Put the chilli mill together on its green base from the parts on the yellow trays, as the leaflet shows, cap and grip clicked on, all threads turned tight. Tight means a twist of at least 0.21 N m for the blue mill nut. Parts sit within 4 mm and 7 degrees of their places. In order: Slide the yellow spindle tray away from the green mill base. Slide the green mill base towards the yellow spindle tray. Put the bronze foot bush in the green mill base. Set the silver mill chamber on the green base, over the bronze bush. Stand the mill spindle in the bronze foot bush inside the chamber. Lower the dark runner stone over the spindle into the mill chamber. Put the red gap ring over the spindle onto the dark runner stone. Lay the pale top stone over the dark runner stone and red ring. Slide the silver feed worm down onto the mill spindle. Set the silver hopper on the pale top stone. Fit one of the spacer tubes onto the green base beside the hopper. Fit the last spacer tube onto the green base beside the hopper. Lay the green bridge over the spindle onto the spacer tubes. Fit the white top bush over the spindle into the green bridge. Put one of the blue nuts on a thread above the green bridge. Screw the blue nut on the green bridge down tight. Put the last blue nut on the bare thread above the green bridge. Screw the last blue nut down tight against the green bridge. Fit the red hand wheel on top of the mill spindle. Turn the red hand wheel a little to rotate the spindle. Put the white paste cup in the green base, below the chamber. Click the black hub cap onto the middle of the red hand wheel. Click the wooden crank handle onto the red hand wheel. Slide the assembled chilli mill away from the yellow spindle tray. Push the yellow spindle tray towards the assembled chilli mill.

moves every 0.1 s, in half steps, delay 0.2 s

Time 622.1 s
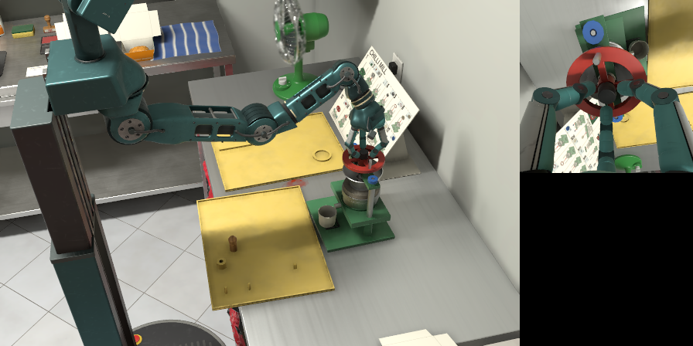C540 R562775590500600500413500549037t500473653i523513652m477513652e489741578

R500496500
R500486500e500484500
R500470500e500468500
R500454500e500454500
R498446499e503450500
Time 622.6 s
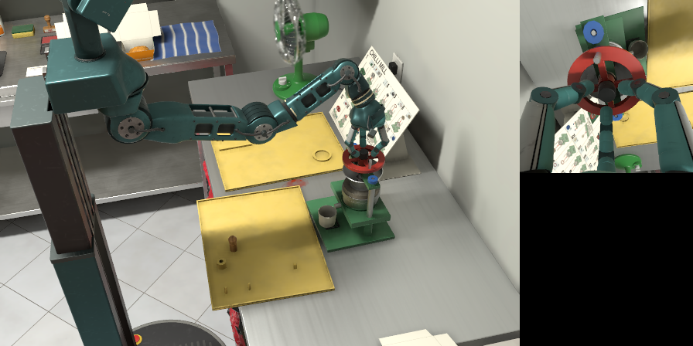C540 R562771590500600500413500549037t500473653i523513652m477513652e489738578

R500442500e503448500
R500450500e503452500
R500454500e500454500
R500458500e500456500
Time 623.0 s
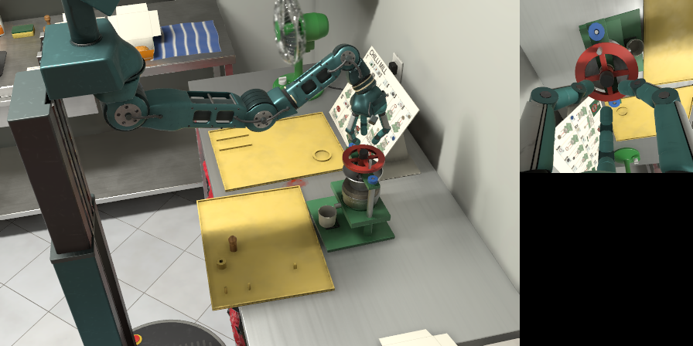C540 R562760590500600500413500549037t500473653i523513652m477513652e490728578

R500460500e500458500
R500458500e500458500
R500462500e500460500
R500472500e498466499
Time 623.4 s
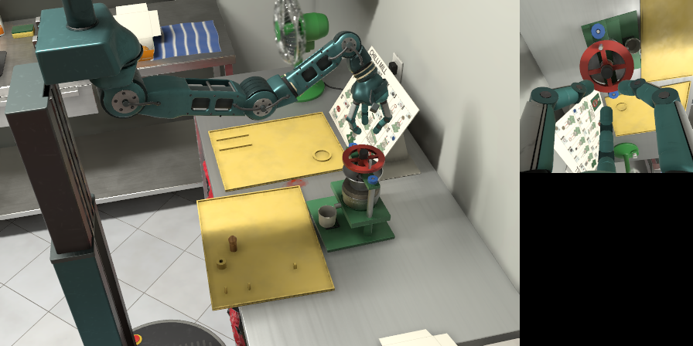C540 R562752590500600500413500549037t500473653i523513652m477513652e489719578

hold
hold
hold
hold
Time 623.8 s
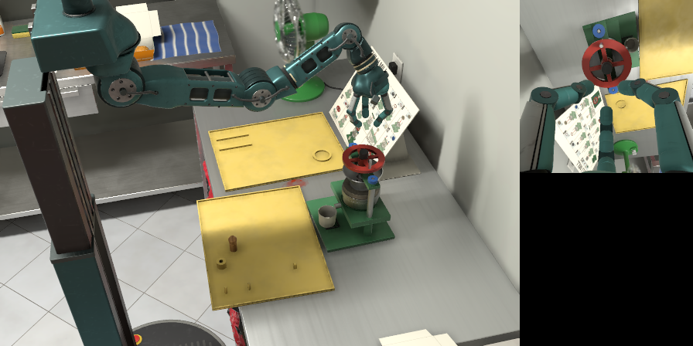C540 R562748590500600500413500549037t500473653i523513652m477513652e489715578

hold
R481512492500504500500
R461526484500508500500
R439546477500512500500
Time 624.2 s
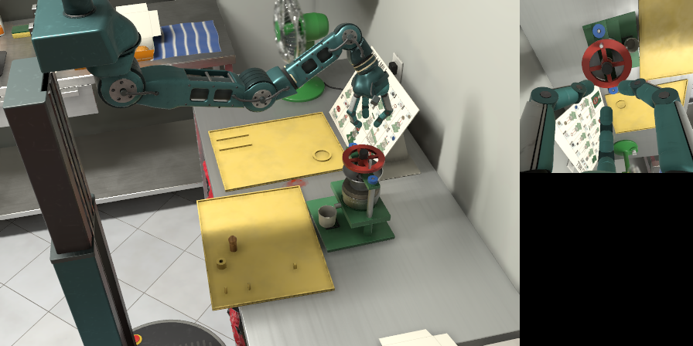C540 R561749590500600500413500549037t500473653i523513652m477513652e489716578

R427554472500514500500
R417562469499518502500
R414562469499518502500
R411564469500518503500
